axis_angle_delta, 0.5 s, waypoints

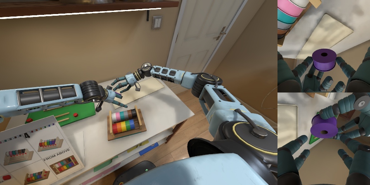R 568 -87 943, 12 89 -45, -34 46 82, 67, tips 18 -42 131, 19 42 131, -19 41 131, -19 -41 131. L 521 -52 919, 42 -39 -82, 78 62 11, 112, tips 19 92 116, 19 -95 112, -19 -33 132, -19 36 131. Base. Camera 127 -34 1362, 61 -28 -74, -41 -91 0

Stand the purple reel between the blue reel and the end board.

right position: 1.3 -2.0 1.7; gripper: 6.7; thumb: 0.0 0.0 0.0; index: 0.0 0.0 0.0; middle: 0.0 0.0 0.0; ring: 0.0 0.0 0.0
left position: -11.0 -3.2 0.0; rotation: 0.75 -0.24 -0.61 33.3; thumb: 0.0 0.0 0.0; index: 0.0 0.0 0.0; middle: 0.0 0.6 -0.1; ring: 0.0 -0.6 -0.1
base: 0.0 0.0 0.0
